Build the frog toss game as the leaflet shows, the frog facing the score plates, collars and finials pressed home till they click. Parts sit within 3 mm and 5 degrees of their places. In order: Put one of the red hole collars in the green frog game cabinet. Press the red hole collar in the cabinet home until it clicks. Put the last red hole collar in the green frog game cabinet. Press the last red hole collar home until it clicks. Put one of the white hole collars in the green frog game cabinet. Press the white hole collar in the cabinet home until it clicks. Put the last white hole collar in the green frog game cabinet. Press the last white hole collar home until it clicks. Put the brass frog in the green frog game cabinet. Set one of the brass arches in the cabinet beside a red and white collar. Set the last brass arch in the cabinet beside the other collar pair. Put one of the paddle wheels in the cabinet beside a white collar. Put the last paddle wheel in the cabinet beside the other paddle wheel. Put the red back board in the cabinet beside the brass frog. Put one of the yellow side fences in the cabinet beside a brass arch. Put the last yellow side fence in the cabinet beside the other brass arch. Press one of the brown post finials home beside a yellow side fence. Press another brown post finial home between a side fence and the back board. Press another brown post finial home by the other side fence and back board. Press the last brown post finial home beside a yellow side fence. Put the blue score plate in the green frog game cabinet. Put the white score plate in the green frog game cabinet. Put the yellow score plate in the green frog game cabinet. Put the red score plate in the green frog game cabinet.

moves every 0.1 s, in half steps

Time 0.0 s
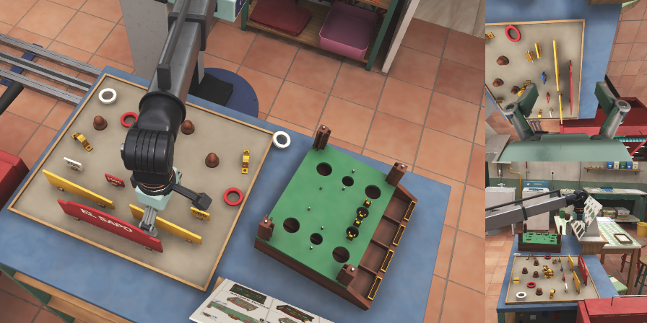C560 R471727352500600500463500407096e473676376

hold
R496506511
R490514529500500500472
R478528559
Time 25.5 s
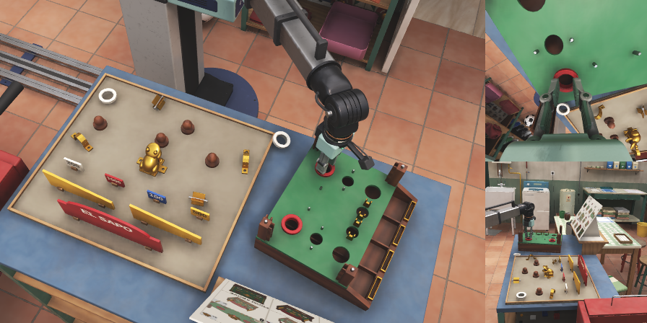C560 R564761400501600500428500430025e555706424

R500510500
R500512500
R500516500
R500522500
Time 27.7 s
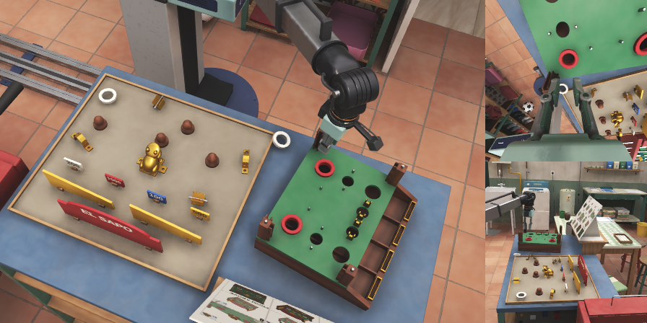C560 R561739405497600508438504422030e555690422

R440436586511426506540
R429496600511412508529
R429558600510410510500
R435600593510418512500
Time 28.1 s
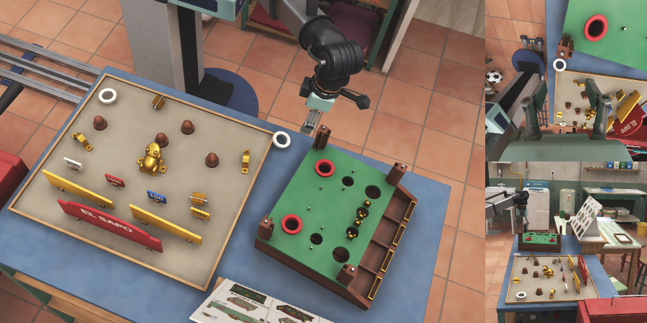C560 R551737419488599510477507403068e549687436

R449626573508436512500
R461638553508454512500
R475628532504472509500
R486606518501484504500
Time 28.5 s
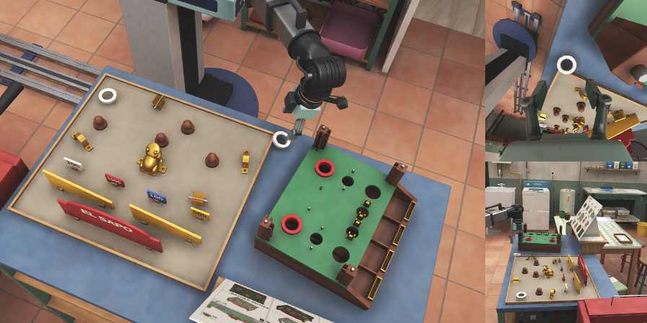C560 R543763430478597509510511401068e546708448

R495576507
R497554504500496500500
R500536502
R500524500
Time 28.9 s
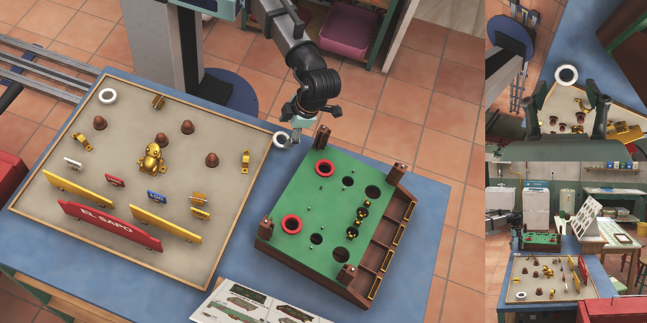C560 R542772431478597508513511401068e546717449

R500514500
hold
hold
hold
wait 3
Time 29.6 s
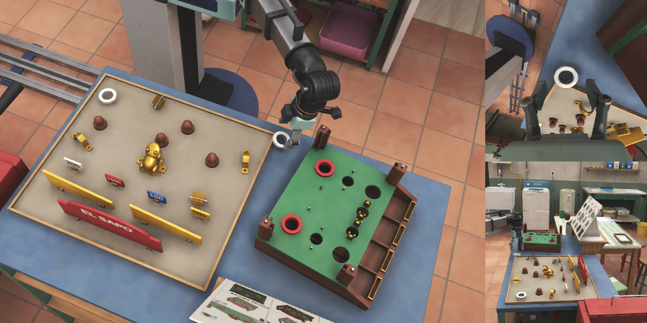C560 R542773431478597508513511401068e546719449

R498512502
R493524503
R491532502502498498500
R491530502
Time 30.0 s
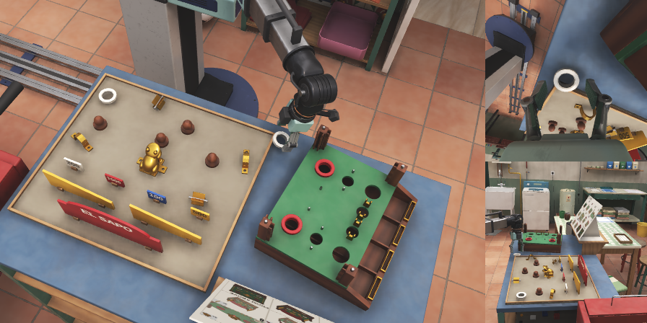C560 R541777431478597509513512402068e545722449

R495524503
R498518502
hold
R498504500
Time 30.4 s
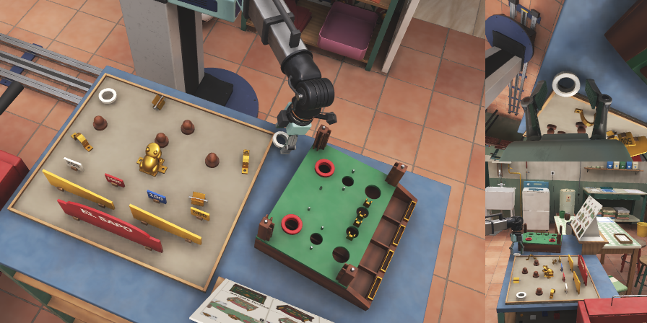C560 R541780431478597509514512402068e544725449

hold
R500500500500500500469
hold
hold
hold
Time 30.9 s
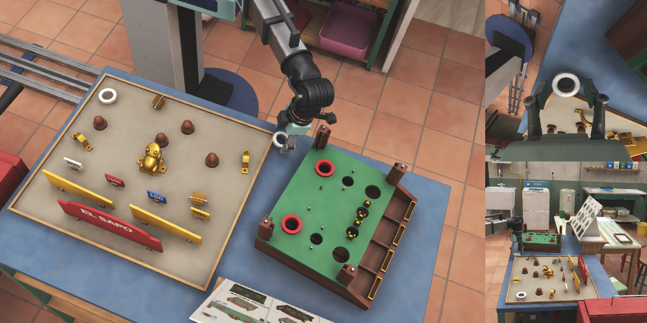C560 R541780431478597509514512402053e544725449

hold
hold
hold
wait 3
R500478500498500498500
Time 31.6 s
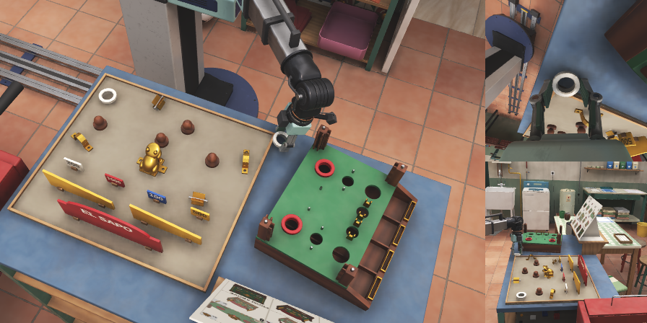C560 R541780431478597509514512402049e544725449

R500452500499500494500
R502414500498500491500
R505388497498498491500
R507364493497498493500
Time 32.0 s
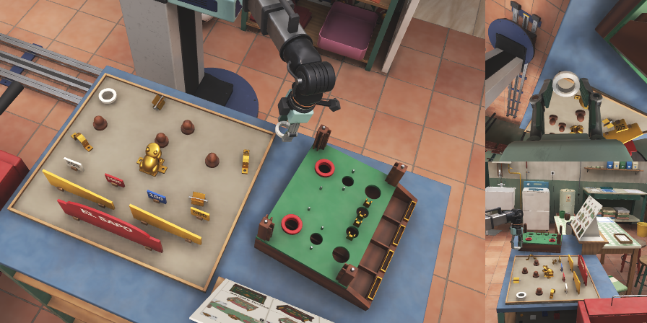C560 R541768431483598508514510402049e542713450

R513354486497498493500
R523352478497500493500
R535356468498498491500
R555372450498498491500
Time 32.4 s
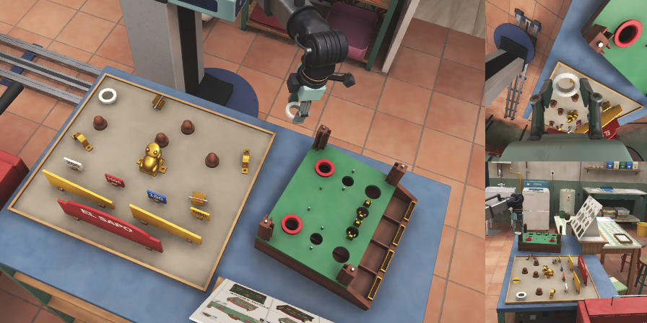C560 R545742428487599505516507401049e543691447

R575396431498496491500
R594442415497494493500
R607488405497494493500
R609530401496494491500
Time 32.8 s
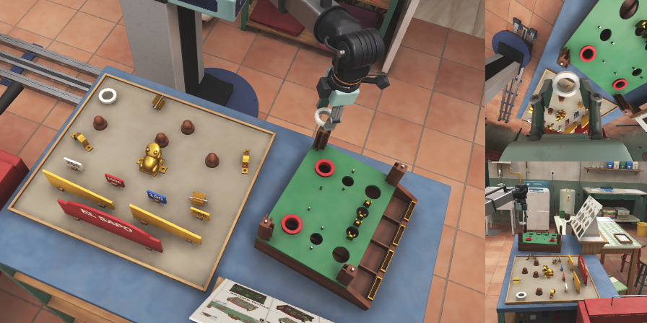C560 R562730412492600504519505402049e555679434

R607554403496494491500
R602568406496496491500
R600578410496496491500
R594584415496496491500
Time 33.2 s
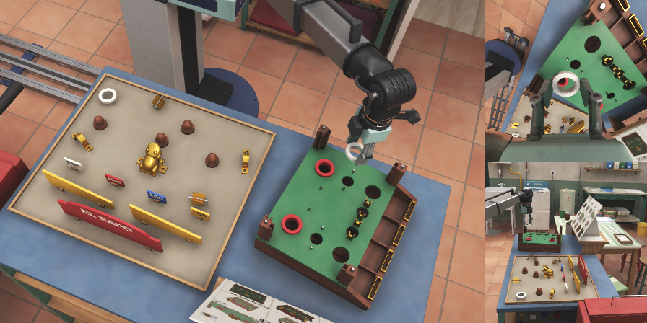C560 R581742396497600501522502403049e570688419

R587584423498494491500
R567576440497496493500
R547566458
R527552475
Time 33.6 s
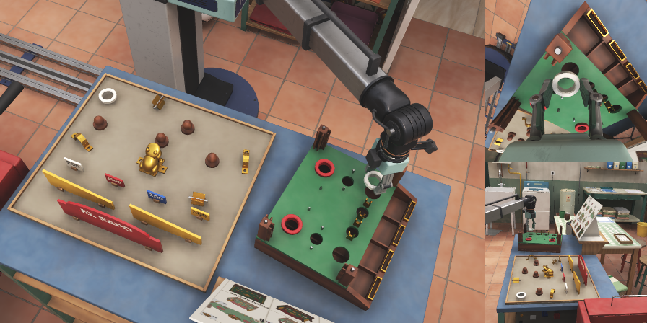C560 R592755386500600500524500403049e580700408

R515540487
R507528493
R502520498
R500512500
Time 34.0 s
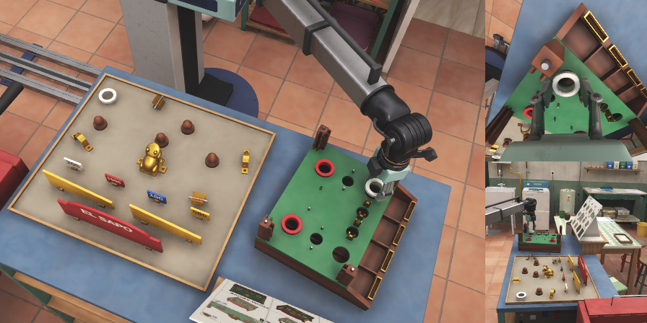C560 R593760385500600500524500403049e582705407

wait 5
R500500500
hold
hold
R500506500
R500510500
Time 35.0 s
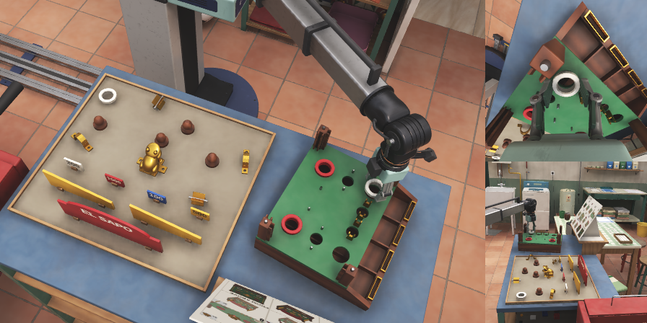C560 R593761385500600500524500403049e582706407

R500514500
R500514500
R500514500
R500512500
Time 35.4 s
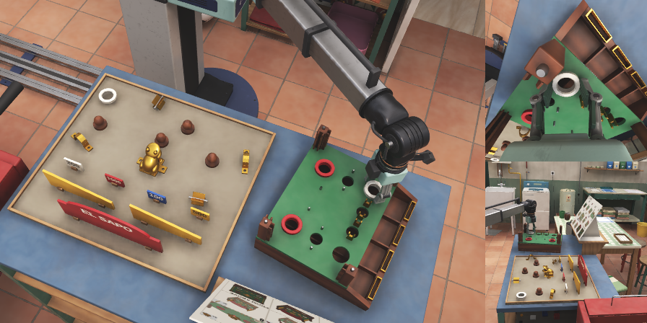C560 R593763385500600500524500403049e582708407

R500510500
hold
R500506500
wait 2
R500504500502498500510
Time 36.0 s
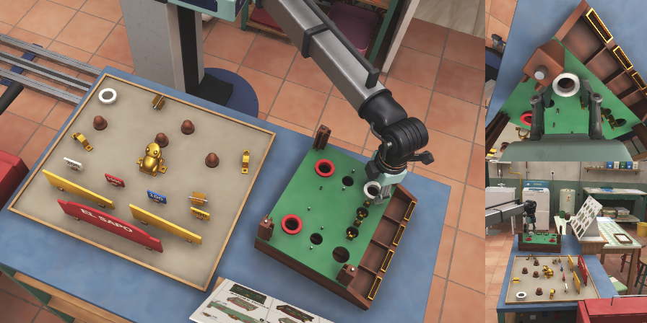C560 R593764385500600500524500403049e582709407

R500500500
R500494500
R500488500500500502500
R500480500
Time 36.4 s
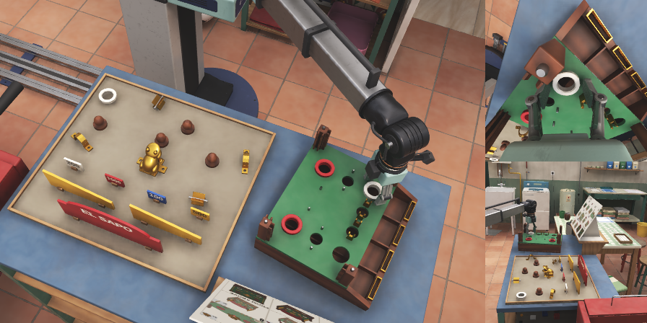C560 R593763385500600500525500403059e582708407

R500482500
R500486500
R500494500
hold
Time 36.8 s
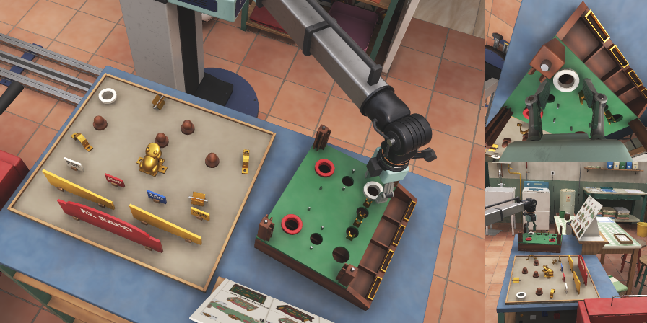C560 R593760385500600500525500403059e582706407

R500500500500500500465
hold
hold
hold
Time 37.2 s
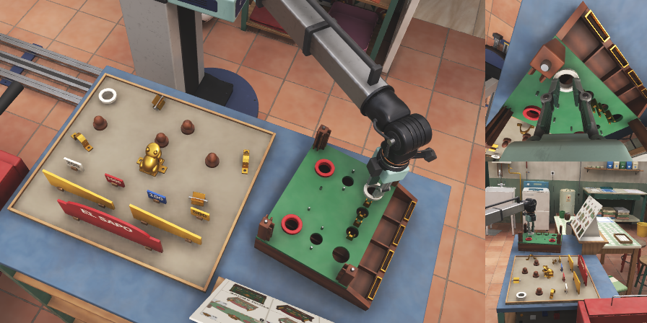C560 R593760385500600500525500403023e582706407

R500502500
R500504500
R500508500
R500510500
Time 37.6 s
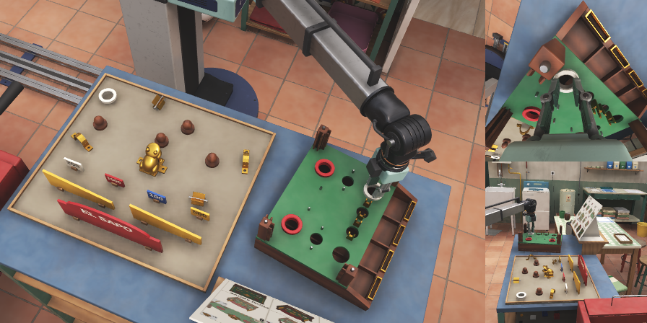C560 R593761385500600500525500403024e582706407

R500512500
R500514500
R500522500
R500528500
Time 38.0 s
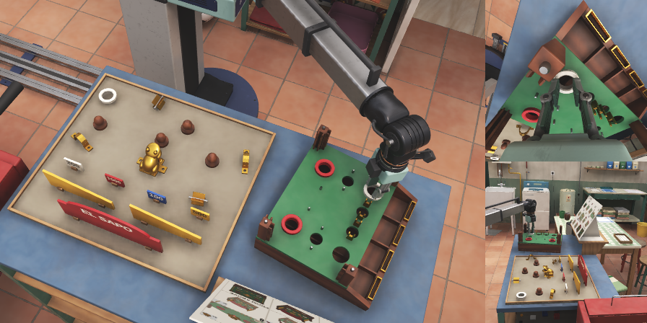C560 R593762385500600499525500403024e582707407

R500536500
hold
R500532498
R500518498
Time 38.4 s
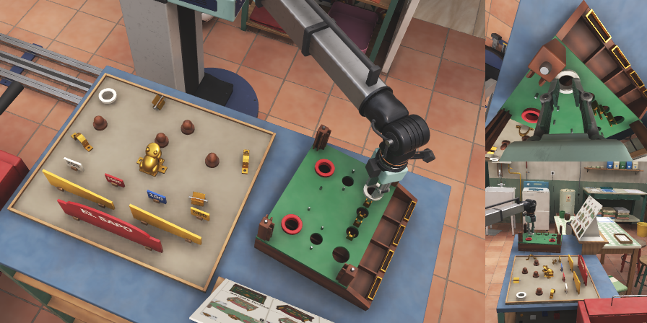C560 R593762385500600499525499403025e582708407

R500504498
R500500498
hold
hold
R500500500500500500514
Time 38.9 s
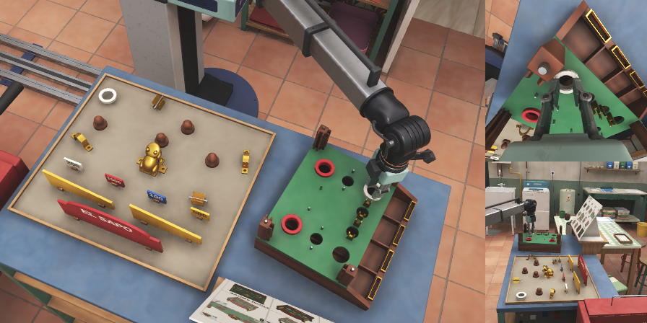C560 R593762385500600500525500403024e582707407

hold
hold
hold
R500496500
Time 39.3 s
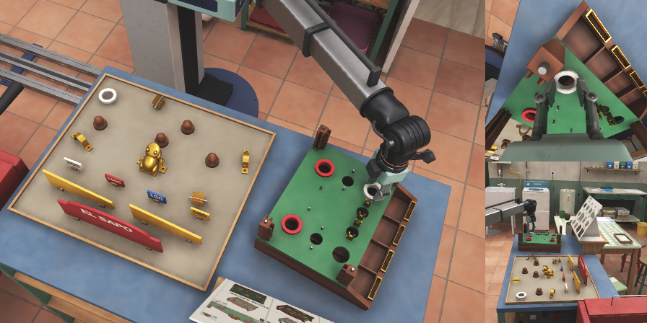C560 R593762385500600500525500403038e582707407

R498478502
R493454503
R475422511
R453402523500502500530
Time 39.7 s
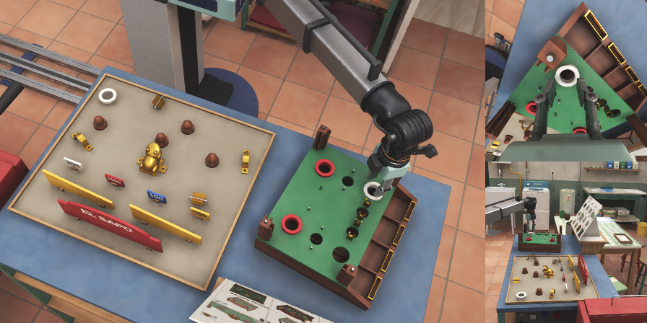C560 R593757385500600500525500403038e581701407

R419402539
R392418552
R372444560500502500500
R363464564
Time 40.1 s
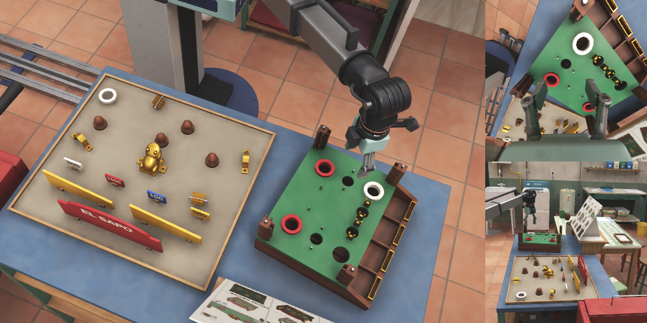C560 R575739393500600500524500403068e565688416

R360484566500504500500
R358496568
R358506568
R356512567502502500500
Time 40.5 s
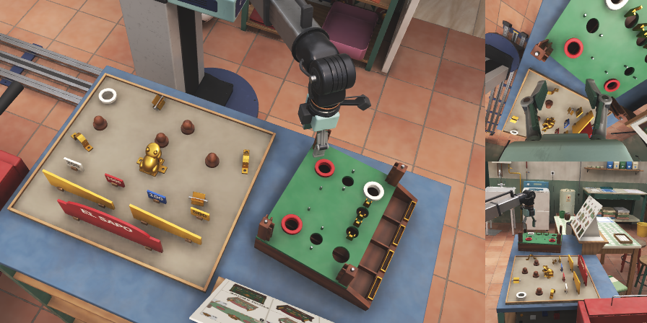C560 R553738403500600500522500402068e542687428

R358516568
R358520566500504502500
R358524566
R358528566
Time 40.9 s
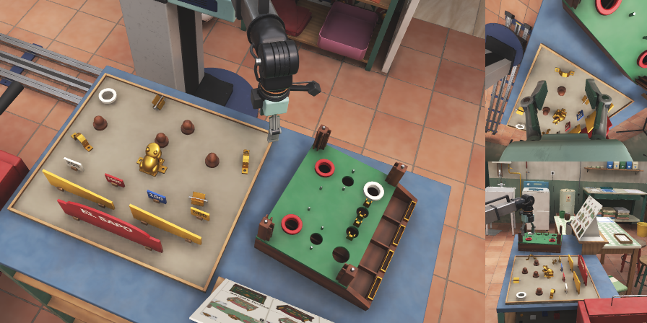C560 R527740415501600500521500402068e519690440

R358530566502502500500
R360532566502504500500
R360534566
R360536566
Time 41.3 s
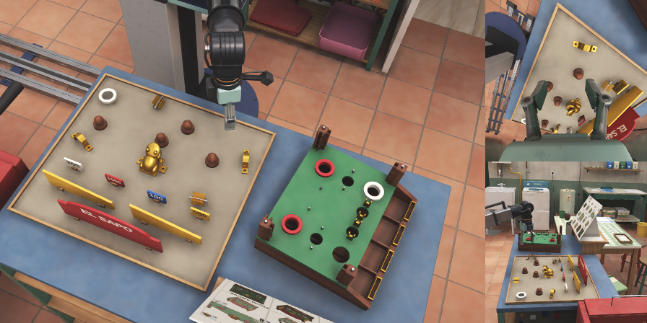C560 R499747428501600500519500402068e498695452

R360536566500502502500
R360536566
R360536566500504502500
R360536566
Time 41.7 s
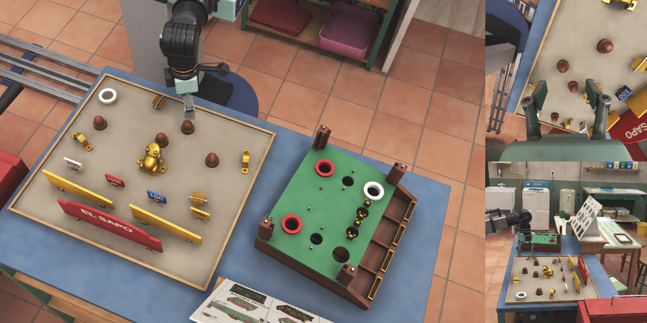C560 R474753439501600500518500402068e477701464

R360538566
R362538566502502502500
R362538566
R363540564502504502500
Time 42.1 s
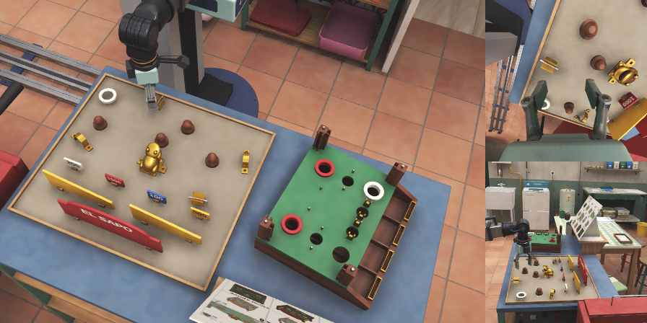C560 R449760451501600500516500401068e457707474

R363540562
R370540560
R392538550500502502500
R415532540
